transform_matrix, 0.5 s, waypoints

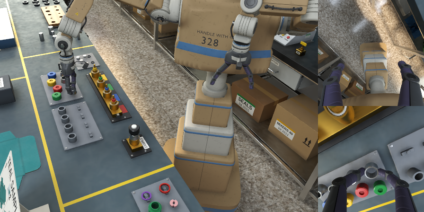R 230 -653 35, 0 0 -100, 99 12 0, 27, tips 0 -21 146, 0 23 146. L 282 31 193, 0 0 -100, 0 -100 0, 126, tips 0 75 146, 0 -74 147. Base. Camera 1257 -131 828, -77 -9 -63, -15 99 4
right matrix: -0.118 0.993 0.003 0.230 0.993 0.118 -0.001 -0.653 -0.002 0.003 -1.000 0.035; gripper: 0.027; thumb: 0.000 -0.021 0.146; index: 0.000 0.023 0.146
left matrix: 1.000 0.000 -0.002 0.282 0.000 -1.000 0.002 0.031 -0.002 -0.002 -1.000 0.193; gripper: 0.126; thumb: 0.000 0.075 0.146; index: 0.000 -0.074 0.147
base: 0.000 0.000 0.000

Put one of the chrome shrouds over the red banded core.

right matrix: -0.177 0.984 -0.002 0.287 0.984 0.177 0.008 -0.489 0.008 0.000 -1.000 0.115; gripper: 0.012; thumb: 0.000 -0.009 0.142; index: 0.000 0.006 0.140
left matrix: 1.000 0.000 -0.004 0.282 0.000 -1.000 0.001 0.031 -0.004 -0.001 -1.000 0.193
